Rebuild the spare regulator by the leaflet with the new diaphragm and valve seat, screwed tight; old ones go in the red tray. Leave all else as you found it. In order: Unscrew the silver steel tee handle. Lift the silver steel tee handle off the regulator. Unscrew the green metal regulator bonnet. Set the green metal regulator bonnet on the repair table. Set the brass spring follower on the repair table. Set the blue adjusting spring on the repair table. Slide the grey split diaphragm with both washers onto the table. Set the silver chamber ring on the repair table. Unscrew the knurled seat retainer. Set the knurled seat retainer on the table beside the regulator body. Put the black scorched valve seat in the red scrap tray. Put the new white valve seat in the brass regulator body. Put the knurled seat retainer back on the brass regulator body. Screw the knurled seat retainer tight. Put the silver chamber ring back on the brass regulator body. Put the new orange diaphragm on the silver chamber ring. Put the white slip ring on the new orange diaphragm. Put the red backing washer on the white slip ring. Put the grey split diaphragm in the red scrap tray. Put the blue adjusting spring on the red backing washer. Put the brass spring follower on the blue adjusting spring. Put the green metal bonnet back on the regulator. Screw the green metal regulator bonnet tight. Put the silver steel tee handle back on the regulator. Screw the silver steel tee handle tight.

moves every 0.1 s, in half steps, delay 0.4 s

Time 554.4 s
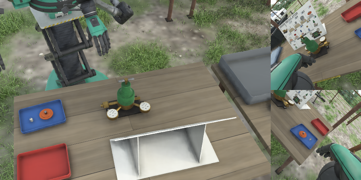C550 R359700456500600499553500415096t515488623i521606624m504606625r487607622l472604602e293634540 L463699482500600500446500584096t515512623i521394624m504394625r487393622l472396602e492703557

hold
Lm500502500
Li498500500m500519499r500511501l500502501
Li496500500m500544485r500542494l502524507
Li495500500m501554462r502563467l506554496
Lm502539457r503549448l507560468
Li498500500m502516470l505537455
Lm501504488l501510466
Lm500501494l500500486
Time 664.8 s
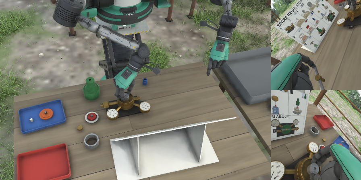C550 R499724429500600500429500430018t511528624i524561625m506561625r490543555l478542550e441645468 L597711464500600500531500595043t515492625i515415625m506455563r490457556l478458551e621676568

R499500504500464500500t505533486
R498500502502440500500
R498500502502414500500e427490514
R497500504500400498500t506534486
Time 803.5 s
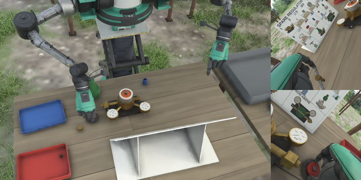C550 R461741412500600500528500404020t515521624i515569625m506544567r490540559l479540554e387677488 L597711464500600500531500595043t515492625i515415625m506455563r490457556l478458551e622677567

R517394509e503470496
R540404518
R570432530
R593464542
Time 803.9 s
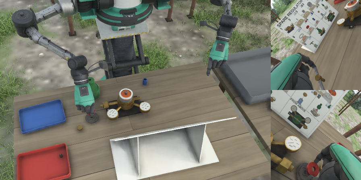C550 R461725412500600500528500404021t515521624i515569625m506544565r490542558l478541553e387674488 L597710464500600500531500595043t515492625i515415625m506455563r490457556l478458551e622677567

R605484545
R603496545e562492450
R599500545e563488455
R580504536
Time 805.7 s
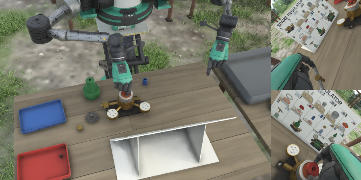C550 R499714428500600500528500404021t515521624i515569625m506544565r490542558l478541553e408670471 L597711464500600500531500595043t515492625i515415625m506455563r490457556l478458551e621677568

R500512500
R498512500
R500498502
hold
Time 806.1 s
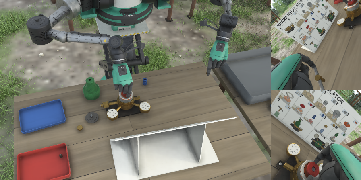C550 R499716428500600500528500404021t515521624i515569625m506544565r490542558l478541553e408671471 L597710464500600500531500595043t515492625i515415625m506455563r490457556l478458551e621677568

hold
hold
hold
R498500500
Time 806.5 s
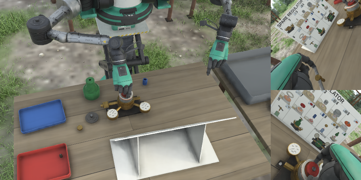C550 R499717428500600500528500404021t515521624i515569625m506544565r490542558l478541553e408671471 L597710464500600500531500595043t515492625i515415625m506455563r490457556l478458551e621677568

Rt500506499i501494499
Rt500502500i500498500
Rt500499500i500501500
Rt500499500i500501500
Rt500498500i500502500
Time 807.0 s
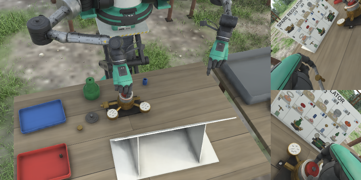C550 R499717428500600500528500404021t515521624i515569625m506544565r490542558l478541553e408671471 L597710464500600500531500595043t515492625i515415625m506455563r490457556l478458551e621677568

Rt500498500i500503500
Rt500495500i500508500m500500501r500500501l500500501
Rt500490500i500515500m500499505r500499504
Ri500515500m500500506r500499504l501497503
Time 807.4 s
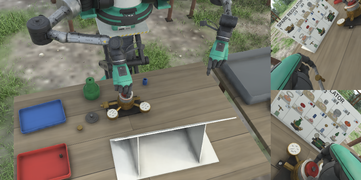C550 R499717428500600500528500404023t515519625i515570625m506544565r490542558l478541553e408671471 L597710464500600500531500595043t515492625i515415625m506455563r490457556l478458551e621677568

Ri500507500m500500506r500500504l501498504
Ri500501500m500500504r499501503
Ri500498500m500500503r500500502l500500502
Rm500500502r500500502l500500502
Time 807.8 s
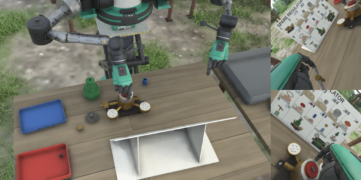C550 R499717428500600500528500404039t515510625i515585626m506544569r490541561l479540554e408671471 L597711464500600500531500595043t515492625i515415625m506455563r490457556l478458551e621677568

hold
Rr500499501l500500502
Rr500499501
hold
R500496500
R498480500
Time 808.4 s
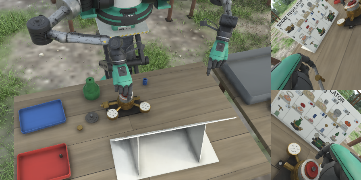C550 R499717428500600500528500404041t515508625i515585626m506544574r490540566l479539560e408671471 L597710464500600500531500595043t515492625i515415625m506455563r490457556l478458551e621677568

R492466497
R460470484
R422484468
R397494459
R389502456e434498551
R389512456502498500500
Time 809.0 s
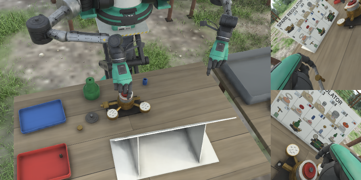C550 R498712427500600500528500404041t515508625i515585626m506544574r490540566l479539560e406670472 L597711464500600500531500595043t515492625i515415625m506455563r490457556l478458551e621677568

R397524459
R422554468
R451576479
R477572491
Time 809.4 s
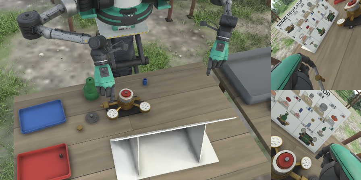C550 R476712418500600500528500404041t515508625i515585626m506544574r490540566l479539560e392670483 L597710464500600500531500595043t515492625i515415625m506455563r490457556l478458551e621677568

R494552499
R500526502
hold
hold
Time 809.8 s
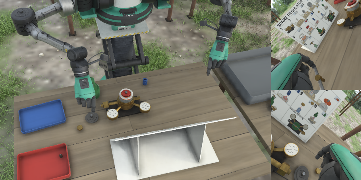C550 R461724412500600501529501404041t515508625i515585626m506544574r490540566l479539560e387674488 L597710464500600500531500595043t515492625i515415625m506455563r490457556l478458551e621677568

hold
Ri500501500m500500501
Rt500495501i502506501m499500512
Rt500488500i505513500m498513533
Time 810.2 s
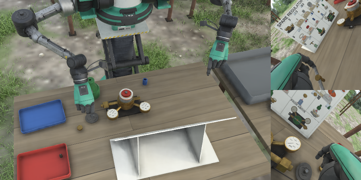C550 R461729412500600501529501404041t515508625i515585626m506544574r490540566l479539560e387675489 L597710464500600500531500595043t515492625i515415625m506455563r490457556l478458551e621677568

Rt500483499i506514500m499544547
Rt500485498i507514498m501557536
Rm502540515
Rm501524501
hold
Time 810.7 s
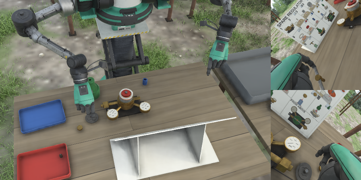C550 R461729412500600501529501404067t515496625i519598626m504558611r490540566l479539560e387675489 L597710464500600500531500595043t515492625i515415625m506455563r490457556l478458551e621677568

Rm500506499
R500500500
R500508500t500510502i500494501m500495500
R500520502t500516502i500488501m500489500
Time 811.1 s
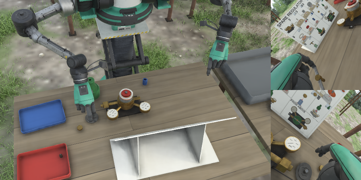C550 R461729412500600501529501404096t515488623i524605625m506605626r490540566l479539560e387675489 L597710464500600500531500595043t515492625i515415625m506455563r490457556l478458551e621677568

R500530502t500515501m500488500
R500534502t500510500i500494499m500488500
R498536502t500509499i500493499m500488500
R498534502t500511500i500490500m500488500
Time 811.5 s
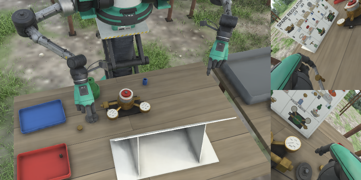C550 R461731412500600501529501404087t515497625i524597627m506601625r490540566l479539560e387675488 L597710464500600500531500595043t515492625i515415625m506455563r490457556l478458551e621677568

R500524502t500512500i500490500m500488500
R500510502t500511500i500489500m500488500
Rt500509500i500489500m500488500
Rt500509500i500488500m500490500
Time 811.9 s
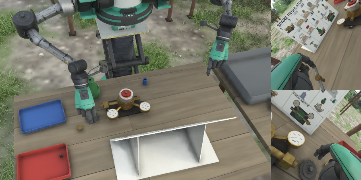C550 R460739413500600501529501404059t515511624i524586626m506584625r490540566l479539560e387677488 L597710464500600500531500595043t515492625i515415625m506455563r490457556l478458551e621677568

Rt500503500i500494500m500495500
Rt500504500i500494500m500497500
Rt500503499i500497499m500498499l500500499
Rt500502500i500497500m500498500l501500500
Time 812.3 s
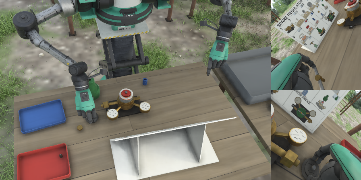C550 R460740413500600501529501404032t515523625i524572626m506570625r490540566l479539560e387678488 L597710464500600500531500595043t515492625i515415625m506455563r490457556l478458551e621677568

Rt500505500i500494500m500495500
Rt500504500i500495500
Rt500505500i500494500m500495500
R500500500t500505500i500494500m500495500
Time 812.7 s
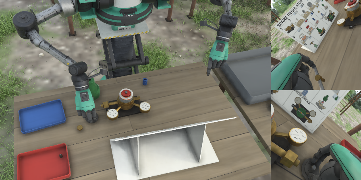C550 R460740413500600501529501404024t515527624i524566625m506566625r490540566l479539559e387678488 L597710464500600500531500595043t515492625i515415625m506455563r490457556l478458551e621677568

Ri500494500m500495500
Rt500505500i500494500m500495500
Rt500505500i500493500m500495500
Rt500500499i500499499m500495500
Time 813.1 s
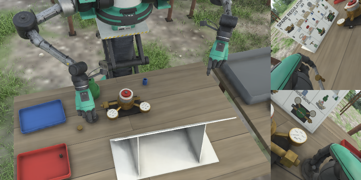C550 R460740413500600501529501404012t515533624i524559626m506560625r490540566l479539560e387678488 L597710464500600500531500595043t515492625i515415625m506455563r490457556l478458551e621677568

Rt500502500i499498499m500497500
Rt501507498i498494498m500499499l500500499
Rt501513497i498492498m500498498r500500497l500500498
Rt501511497l500500497
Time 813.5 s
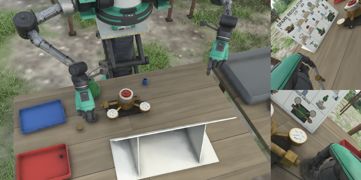C550 R461740413500600501529501404005t515535625i525555627m506554626r490540566l479539560e387678488 L597710464500600500531500595043t515492625i515415625m506455563r490457556l478458551e621677568

Rr500500497
Rt502510497r500500497l501500497
Rr500500497
hold
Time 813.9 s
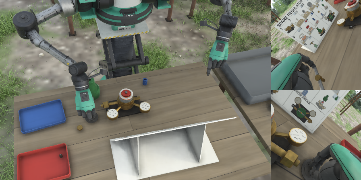C550 R460740413500600501529501404003t514536625i524554626m506554625r490540564l479539558e387678488 L597710464500600500531500595043t515492625i515415625m506455563r490457556l478458551e621677568

R498490500r500500497l500500498
R498472498
R492450487500502500500e498482500
R477436466500504500500r499501499l500501499e498478500
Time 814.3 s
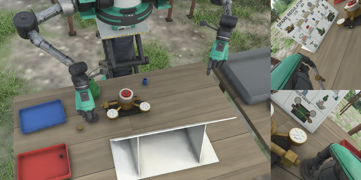C550 R460740413500600501529501404003t514536625i524554626m506554625r491540561l480539555e387678488 L597710464500600500531500595043t515492625i515415625m506455563r490457556l478458551e621677568

R458442441500510500500
R443468421500518500500
R433490407500524500500m500497498r500501499l500501499
R429498403500524502500t503511496i498492497m500496498
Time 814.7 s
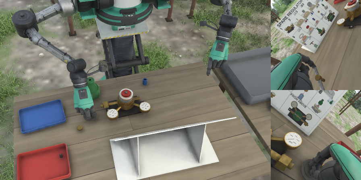C550 R458731409500600500528500404003t514536625i524554627m506554625r490540558l479539553e387675488 L597711464500600500531500595043t515492625i515415625m506455563r490457556l478458551e621677568

R429500403498522502500t503513496r500501499l500501499
R431500403498522502500i498491497r500501499l500501499
R431500403498522500500e553498457
R431500405498520502500r500501499
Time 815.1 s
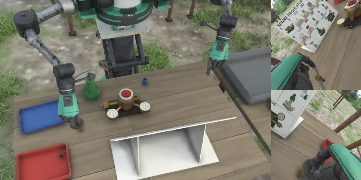C550 R444727391500600501513501401003t514536625i524554626m506554625r490541557l478541552e391675483 L597711464500600500531500595043t515492625i515415625m506455563r490457556l478458551e621677568

R438506414498518502500m499495498r500501499
R453524433498516502500
R463538448498512502500
R476544468498508502500
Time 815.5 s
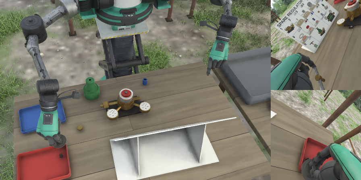C550 R429727370500600501497501400002t515537625i525554627m506554625r490542556l478542551e403675474 L597711464500600500531500595043t515492625i515415625m506455563r490457556l478458551e621677568

R490544486
R497530495m500498499
R498512500498500502500
hold
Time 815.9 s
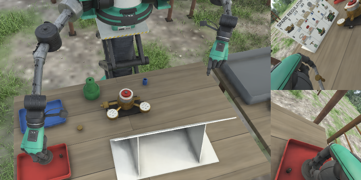C550 R421734359501600502488502401001t515537624i525554627m505553625r490543556l478542551e420679467 L597711464500600500531500595043t515492625i515415625m506455563r490457556l478458551e621677568

hold
hold
R500502500
R500506500
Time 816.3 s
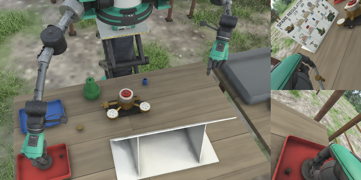C550 R420738358500600501488500401001t515537624i525554627m505553625r490543556l478542551e421680466 L597710464500600500531500595043t515492625i515415625m506455563r490457556l478458551e621677568

R502510500
R500510500
R500510500
R500498500
hold
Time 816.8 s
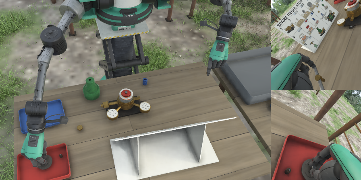C550 R421739358500600500488500401001t515537624i525554627m505553625r490543556l478542551e422681466 L597711464500600500531500595043t515492625i515415625m506455563r490457556l478458551e621677568

Ri497490496
hold
hold
hold
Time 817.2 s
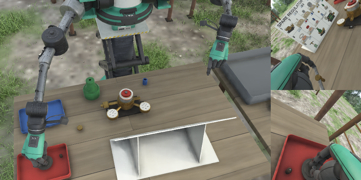C550 R421739358500600500488500401001t514537624i525554627m505553625r490543556l478542551e422681466 L597711464500600500531500595043t515492625i515415625m506455563r490457556l478458551e621677568

Rt502508498i498494498m500499500
Rt501502500i500498500
Rt500499500i500501500m500501500
Rt500499500i500501500m500502500
